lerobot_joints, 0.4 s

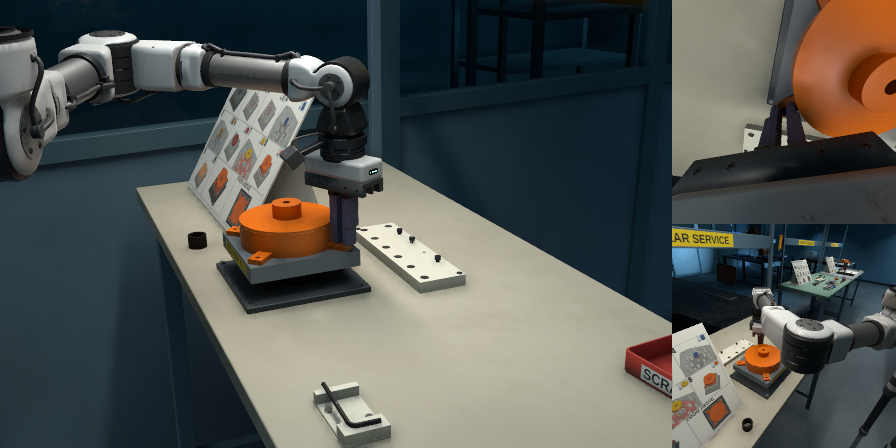R joints -65 94 92 112 -93 -87 109, 696 77 84, 0 0 -100, -42 91 0, 9. Torso joints 675. Base. Camera 263 -946 490, 36 87 -33, 92 -39 -3
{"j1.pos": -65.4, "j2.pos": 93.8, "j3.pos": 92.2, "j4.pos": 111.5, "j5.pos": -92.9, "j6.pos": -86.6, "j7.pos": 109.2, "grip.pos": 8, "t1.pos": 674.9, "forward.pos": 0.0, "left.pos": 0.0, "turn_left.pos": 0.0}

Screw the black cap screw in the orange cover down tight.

{"j1.pos": -65.4, "j2.pos": 92.9, "j3.pos": 91.7, "j4.pos": 111.4, "j5.pos": -92.1, "j6.pos": -87.3, "j7.pos": 149.9, "grip.pos": 17, "t1.pos": 676.2, "forward.pos": 0.1, "left.pos": 0.0, "turn_left.pos": 0.0}
